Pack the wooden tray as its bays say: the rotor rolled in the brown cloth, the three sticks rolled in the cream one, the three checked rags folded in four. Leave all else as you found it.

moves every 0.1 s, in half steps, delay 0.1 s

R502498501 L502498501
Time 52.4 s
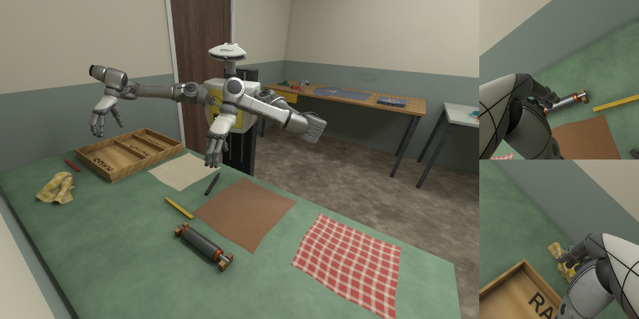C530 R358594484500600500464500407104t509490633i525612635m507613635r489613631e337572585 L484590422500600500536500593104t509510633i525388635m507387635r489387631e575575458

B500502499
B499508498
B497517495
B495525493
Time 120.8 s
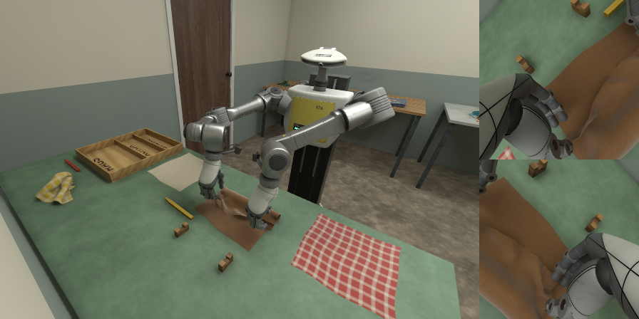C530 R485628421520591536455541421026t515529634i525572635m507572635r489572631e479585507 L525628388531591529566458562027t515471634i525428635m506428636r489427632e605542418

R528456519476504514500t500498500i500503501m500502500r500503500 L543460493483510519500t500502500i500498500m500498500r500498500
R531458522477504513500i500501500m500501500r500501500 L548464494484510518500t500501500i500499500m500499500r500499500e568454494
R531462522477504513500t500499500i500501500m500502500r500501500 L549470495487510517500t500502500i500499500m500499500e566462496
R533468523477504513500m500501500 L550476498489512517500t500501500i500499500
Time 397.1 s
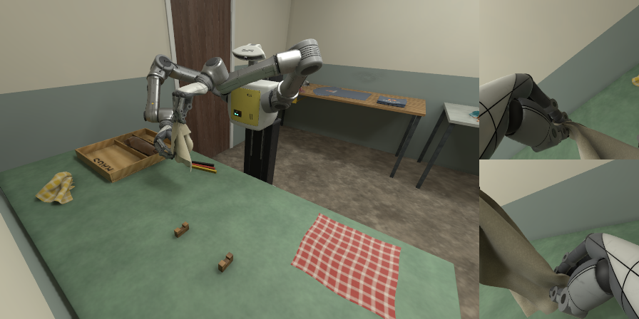C530 R435607456564556448440495420000t518546631i524560634m506560634r489559631e397537573 L449565442478594474562534571000t518452633i528443637m506454633r489448632e565513476

Rt502521491i498485494m500493498r500498500 Lt501489496
Rt502521490i498484493 Lt501489496
Rt502521490m499493497 Lt501490496
Rt502521490m500492497r500499500 Lt501490496
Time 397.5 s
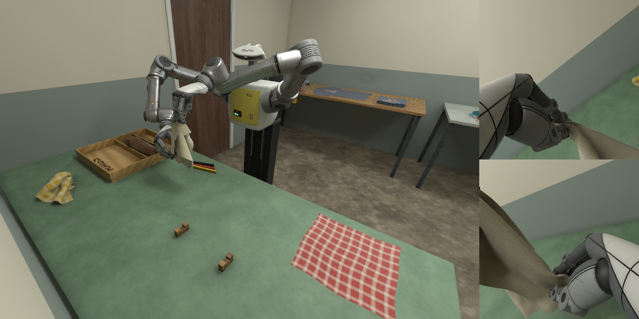C530 R435607456564556448440495420000t518547631i525560635m506559634r489557631e397537573 L449565442478594474562534571000t518452633i528443637m506454633r489448632e565513476

Rt502521490r500499500 Lt501490496
Rt502521490i496484494r500499500 Lt501489496
Rt502522490r500499500 Lt501489496
Rt502522490 Lt501490496
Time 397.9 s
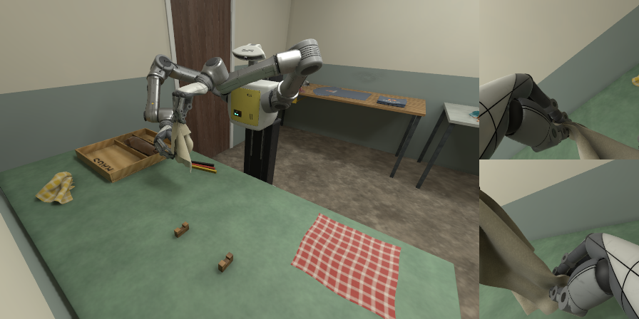C530 R435607456564556448440495420000t518546632i525559635m507558634r489556631e397537573 L449565442478594474562534571000t518452633i528443637m506454633r489448632e565513476

Rt502523490i497483493m499493497r500499500 Lt501490496
Rt502523489m499492496r500499500 Lt501490496
Rt502523489i498482492r500499500 Lt501490496
Rt502524488i498481492r500499500 Lt501489496
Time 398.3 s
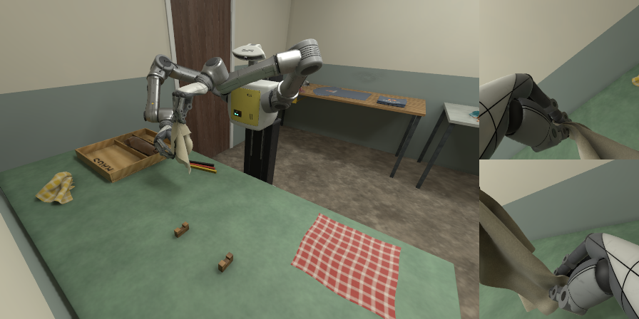C530 R435607456564556448440495420000t518547632i524560636m506558634r489554632e397537573 L449565442478594474562534571000t518452633i528443637m506454633r489448632e565513476

Rt502523488 Lt501489496
Rt502523489r500499500 Lt501490496
Rt502523489 Lt501490496
Rt502523489 Lt501490496
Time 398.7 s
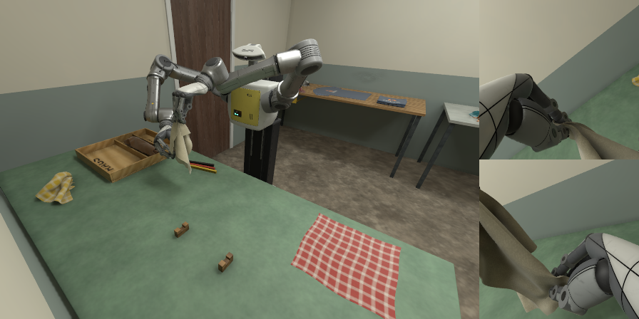C530 R435607456564556448440495420000t518547632i526559635m506558634r489553632e397537573 L449565442478594474562534571000t518452633i528443637m506454633r489448632e565513476

Rt502524488m500492496 Lt501489496
Rt502524488 Lt501489496
Rt502524488 Lt501490496
Rt502524488 Lt501490496
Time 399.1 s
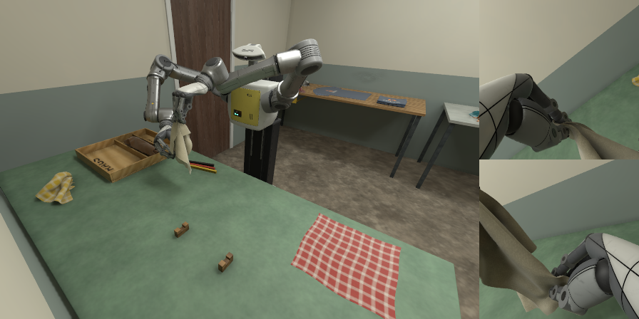C530 R435607456564556448440495420000t518547632i526559635m506558634r489553632e397537573 L449565442478594474562534571000t518452633i528443637m506454633r489448632e565513476

Rt502524488 Lt501490496
R497496500500500503500t502524488 L498500499t501489496
R481494495503500510500t502524488 L494504485t501489496
R466494489507500518500t502524488 L486510472t501490496
R460494487507498520500t502524488 L484514465500502500500t501490496
R458490485506498522500t502524488 L486514466t501490496
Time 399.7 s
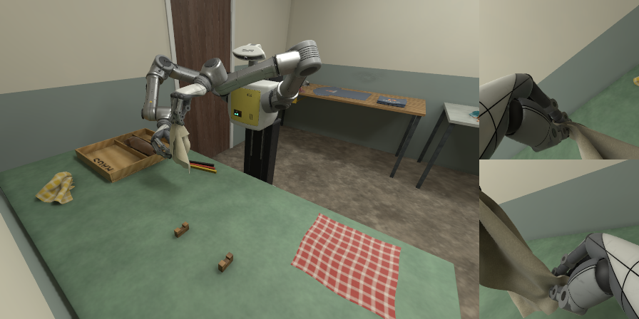C530 R431607455561562450440493420000t518547632i526559635m506558634r489553632e396538573 L447566438478594475562534571000t518452633i528443637m506454633r489448632e563514475

R457488487507500523500t502524488 L484514468t501489496i495514495
R463488486509500522500t502524488 L485514471t501490496
R464488485507500520500t502524488 L485516471t501490496e472516491
R461490485507500520500t502524488 L483516469499502502500t501490496e472516491
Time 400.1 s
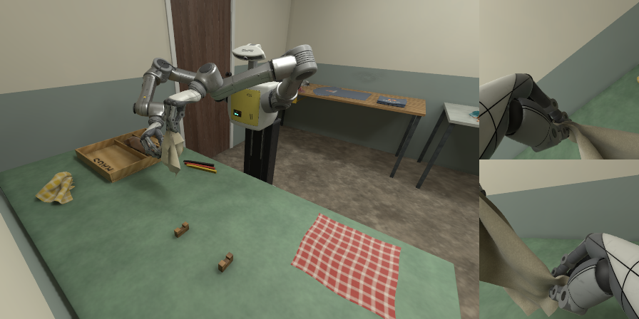C530 R422606451550573454443488419000t518547632i526559635m506558634r489553632e394542574 L443570431478594475563533570000t518452633i528443637m506454633r489448632e560518473

R461486485506500522500t502523488 L483518469t501490496
R462486483506502522500t502523488 L483520469t501489496
R463484482506502522500t502523488 L483520469t501490496
R464482485506502522500t502523489 L484520472500502500500t501489496
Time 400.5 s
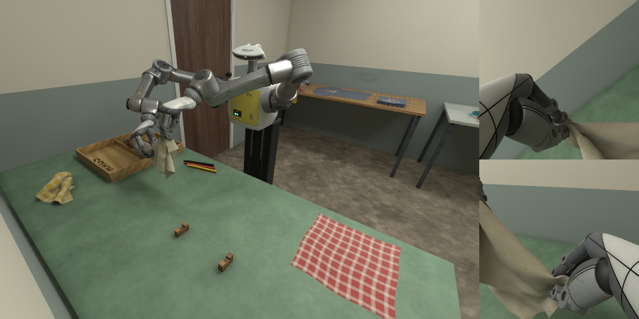C530 R412604447538582458445484418000t518547632i526559635m506558634r489553632e395542572 L440574424477594475563534570000t518452633i528443637m506454633r489448632e555521471

R464482485506502522500t502523489 L484522472t501490496
R462480483506502522500t502523489 L482524471t501490496
R465482480506502522500t502523488 L482524471t501489496
R466482482506502522500t502523488 L481524473t501490496e464524495
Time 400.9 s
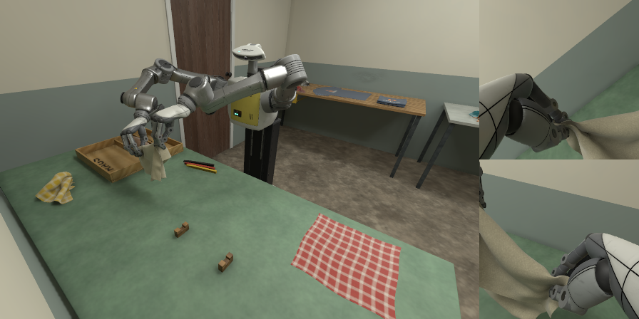C530 R404601443524589461447479418000t518547632i526559635m506558634r489553632e398541568 L436579417478594476564533569000t518452633i528443636m506454633r489448632e550526469

R467482480504502524500t502523489 L478524473499502502500t501489496e462524496
R467482480503504522500t502523489 L478522473t501489496
R469482478503504522500t502523489 L477522474t501487495i494515494m501500500
R469484478504504524500t502523489 L474522475t501484494i494516494m500501500
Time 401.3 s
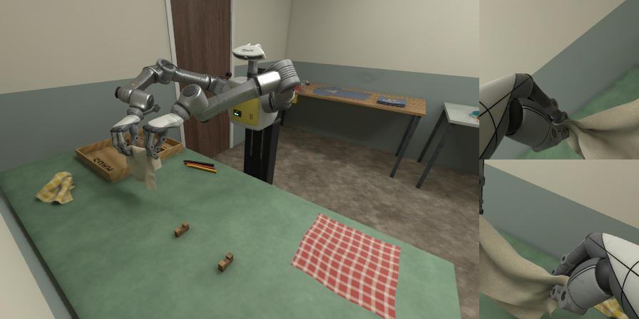C530 R395598439509593465450474418000t518547632i526559635m506558634r489553632e403541563 L431585410477594476565533569000t518451633i528443636m506454633r489448632e543530468

R468484476504504524500t502523489 L474524475t502482492i493518493m500502499
R468484476504504524500t502523488 L473524476499502502500t502479490i493521491m499503498
R471484475504504524500t502523488 L472524474t502476488i494524490m499504498
R476488476504504521500t502523489 L474522478t503473487i497527489m500503498
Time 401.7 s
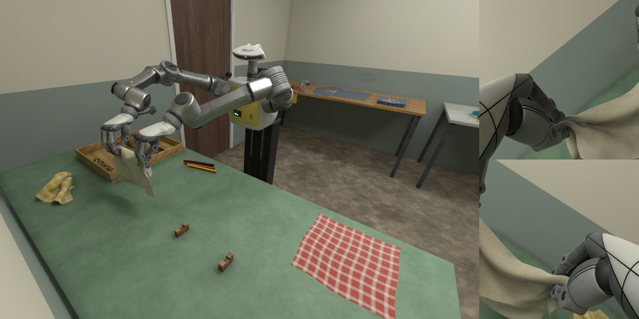C530 R387595433493594468452469418000t518547632i526559636m506558634r489553632e409542557 L425590405477594476565533568000t518451633i522440637m506455633r489448632e536536468

R487492487t502523489 L485510491t503474487m500503498
R497496500t502523489 Lt503474487i493525489
Rt502523489 L502496504497500500500t503475487i492523490m499502498
R501496506499500502500t502523489 Lt501483492i493518492m500499500
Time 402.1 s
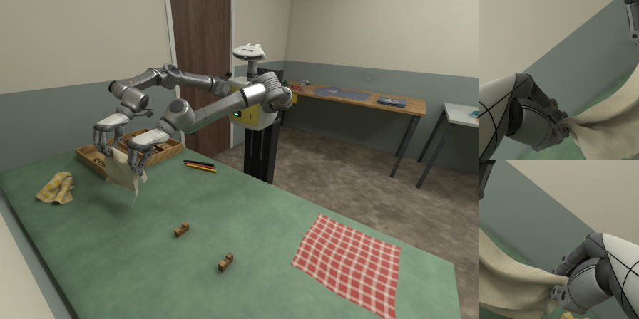C530 R384594429484594470454466418000t518547632i526559636m506558634r489553632e413544552 L421594401476594476565534568000t518450633i528443637m506456632r489448632e531540468

Rt502523488 Lt501490496i495515494m500498501
Rt502523488 L502500501t501487494i495519493
R503500502t502523489 Lt500491497i497518494m500498502
Rt502523489 Lt500491496
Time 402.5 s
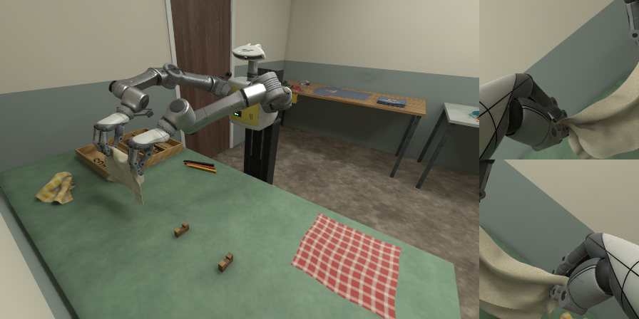C530 R383593429483594470454466418000t518548632i526559636m506558634r489553632e413544552 L421594401476594476565534568000t519450633i527441637m506455632r489448632e531540468

Rt502523489 Lt501490496
Rt502523489 Lt501490496
Rt502523488 Lt501490496
Rt502523488 Lt501490496
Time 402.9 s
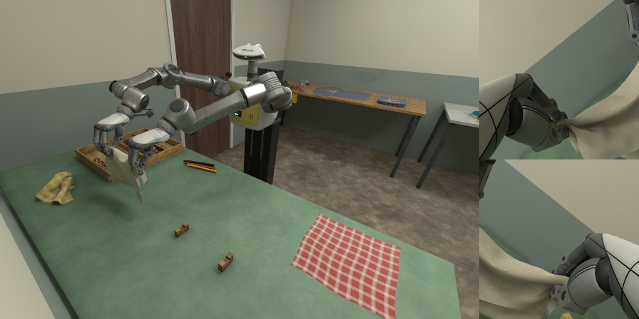C530 R384593430483594470454466418000t518548632i526559636m506558635r489553632e413544552 L421593401476594476565534568000t518451633i526442637m506455632r489448632e531540468

Rt502523489 Lt501490496
Rt502523489 Lt501490496
Rt502523489m500491496 Lt501489496
Rt502523489 Lt501489496
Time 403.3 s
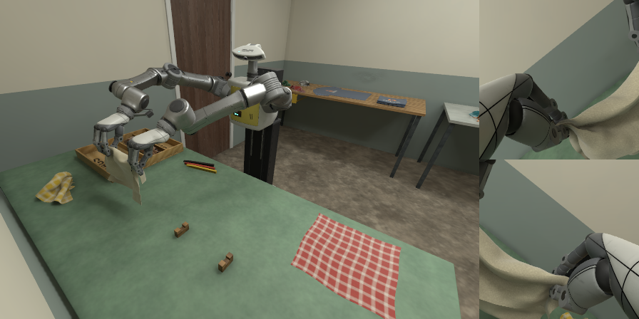C530 R383593429483594470454466418000t518548632i526559636m506558635r489553632e413544552 L421594401476594476565534568000t518452633i526442637m506455632r489448632e531540468

Rt502523489 Lt501489496
Rt502523489r500499500 Lt501490496
Rt502524488 Lt501490496
Rt502524488 Lt501490496
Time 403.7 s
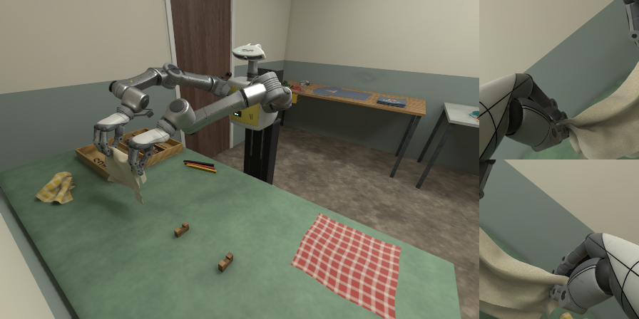C530 R383593429483594470454466418000t518548632i526559636m507558635r489553632e413544552 L421594401476594476565534568000t518452633i526442637m506455632r489448632e531540468

Rt502524489 Lt501490496
Rt502523489 Lt501490496
Rt502523488 Lt501489496
Rt502524488i495481492 Lt501489496
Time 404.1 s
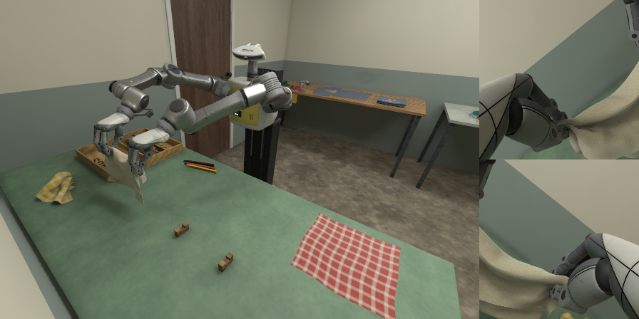C530 R383593429483594470454466418000t518548632i526559636m507558635r489552632e413544552 L421594401476594476565534568000t518452633i526442637m506455632r489448632e531540468

R502506504t502524488 L502506504t501489496
R502522504503500500500t502524488 L502522504501500498500t501490496e483514502
R502534504t502524488 L502534501t501490496
R502536504t502524488 L500536503501500498500t501490496
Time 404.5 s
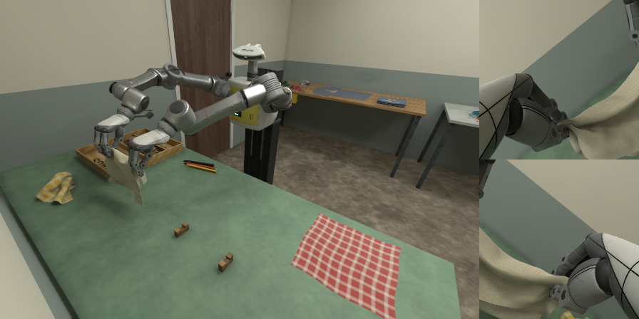C530 R383596430483594471454466418000t518548632i527559636m507558635r489552632e413546552 L421596401477594476565534568000t518452633i526442637m506455632r489448632e530541468

R504534505500500500500t502524488 L502534504501500498500t501489496
R505532506501500498500t502524488 L504532505501500498500t501489496
R504530505t502524488 L504532505501500498500t501490496
R504530505501500498500t502524488 L504532505t501490496
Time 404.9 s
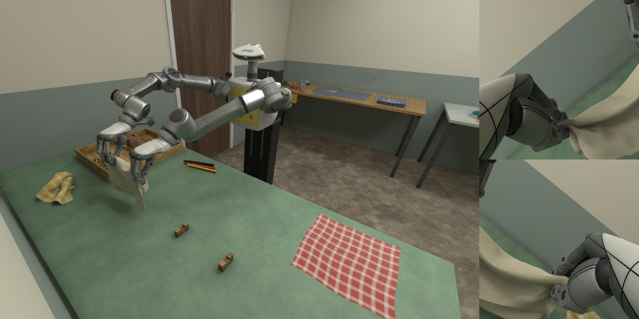C530 R384604430484595472454468417000t518548632i527559636m507558635r489552632e413549551 L421603401478595477566532568000t518452633i526442637m506455632r489448632e530545467

R504530505t502524488 L501530506501500498500t501490496
R504530508503500500500t502524488 L502530507t501489496
R507528510504500498500t502524488 L505528509504500498500t501489496
R509526515505500496500t502524488 L510526513505500496500t501490496e489508501
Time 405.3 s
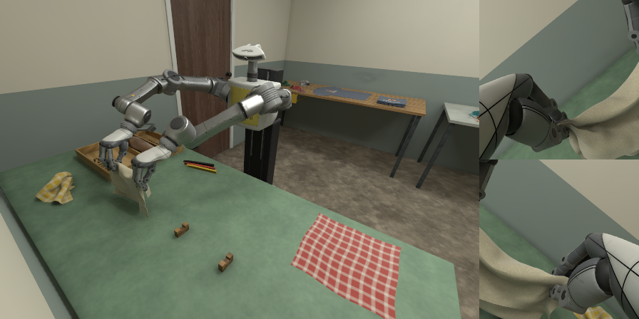C530 R384610430485595473454469417000t518548632i527559636m507558635r489552632e412552550 L421611402479595478566531568000t518452633i526442637m506455632r489448632e529550466

R514524518505500496500t502524488 L514526518504500495500t501490496e494504501
R514524524505500496500t502524488 L516524522504500495500t501490496
R518522526505500496500t502524488 L517524523505500494500t501490496
R519520525507500498500t502524488 L517522523505500494500t501489496
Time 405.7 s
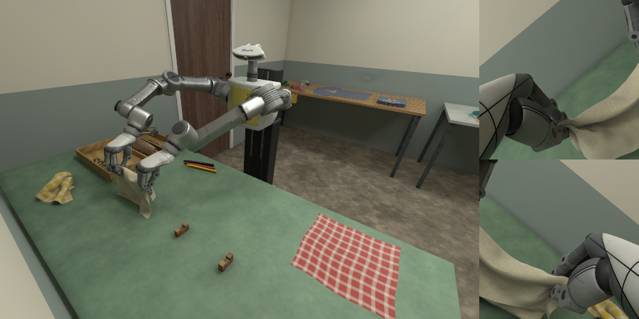C530 R386617433487596477453474416000t518548632i527559636m507558635r489552632e411552551 L424616405482596481567527569000t518452633i526442637m506455632r489448632e531550465

R520520526507500498500t502524488 L520520526505500496500t501489496
R522518530505500496500t502524488e502488501 L522518530505500496500t501490496
R524514531505500496500t502524488e502484504 L522516530505500494500t501488495i496516494
R524512531507500498500t502524488e499492504 L521514531505500494500t501490496i496515495
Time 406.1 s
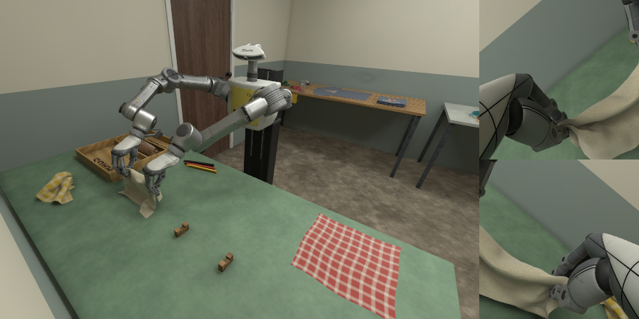C530 R390622438489598481452478415000t518548632i527559636m507558635r489552632e411548552 L428621410485598484568522570000t518452633i526442637m506455632r489448632e534550464

R519516527507500498500t502524488 L519516527506500495500t501489496
R514518521506500495500t502524488 L515518519506500495500t501489496
R507522510506500495500t502524488 L507522510504500495500t501490496
R499526502t502524488 L497526500504500495500t501490497
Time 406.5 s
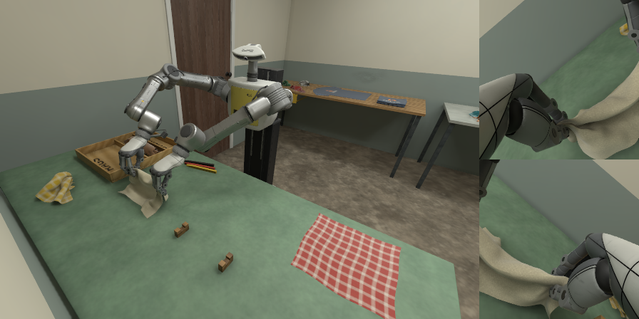C530 R394625443492599485452483414000t518548632i527559636m507558635r489552631e410546554 L432625415488599488568517571000t518451633i527442637m506455632r489448632e536549464

R493528492504500498500t502524488 L490528493t501490497
R490528487t502524488 L490526487502500497500t501490496e467522507
R488526486503500500500t502524488 L488526486t501490496e463522509
R488524486503500500500t502524488 L487522485501500498500t501489495i495516494m500499500
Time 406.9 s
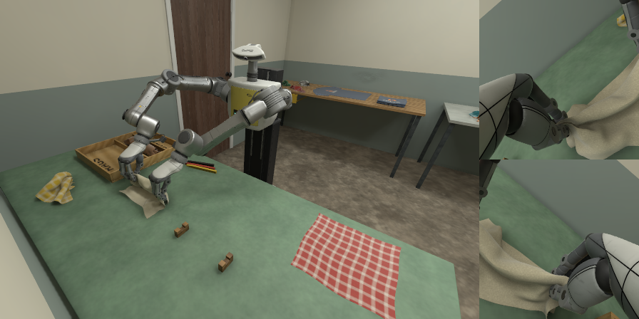C530 R393631442493599488452487414000t518548632i527559636m507558635r489552631e410553552 L431632414491599491569513571000t518451633i527441637m506455633r489448632e532552464

R490518490t502524488 L490518490t501490496
Rt502524488 L495506496t501489495
Rt502524488 Lt501490496
R502496504t502524488 Lt501490496
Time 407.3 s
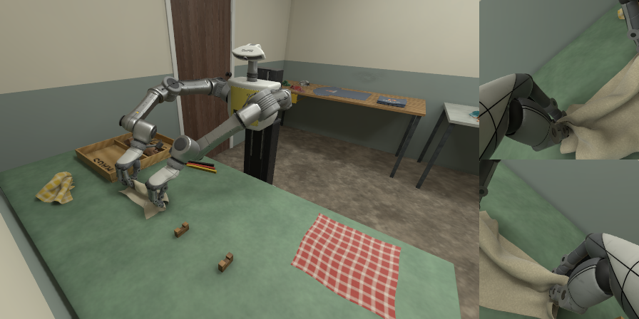C530 R391636439494599490452488413000t518548632i527559636m507558635r489552631e411560549 L428636411492599492569511571000t518451633i527442637m506455632r489448632e528555465

Rt502524488 Lt501490496
Rt502524488 Lt501490496
Rt502524488 Lt501490496
Rt502524488 Lt501490496
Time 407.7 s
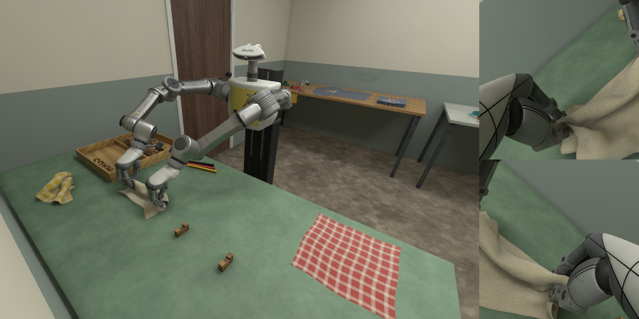C530 R391636439494599490452488413000t518548632i527559636m507558635r489552631e411560549 L428635411492599491569512571000t518451633i527442637m506455632r489448632e528555465

R499496504t502524488 Lt501490496
Rt502524488 Lt501490496
Rt502524488 Lt501490496
Rt502524488 Lt501490496
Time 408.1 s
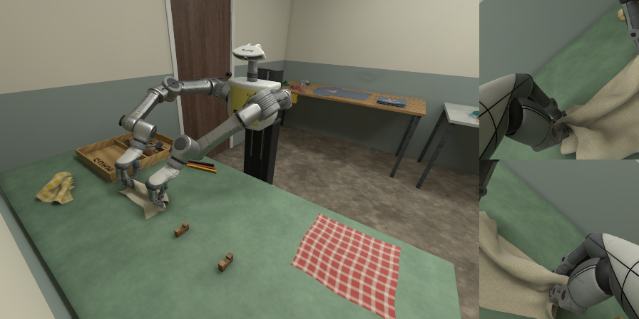C530 R390635439494599490452488413000t518548632i527559636m507558635r489552632e411560549 L428635411492599491569512571000t518451633i527442637m506455632r489448632e528555465

R503500502t502524488 L502500501t501490496
R498510499501500498500t502524488 L497510498501500498500t501490496
R496520495504500498500t502524488 L495520494502500497500t501490496
R497522498505500496500t502524488 L497520498504500495500t501490496
R503512502505500496500t502524488 L501514506504500495500t501490496
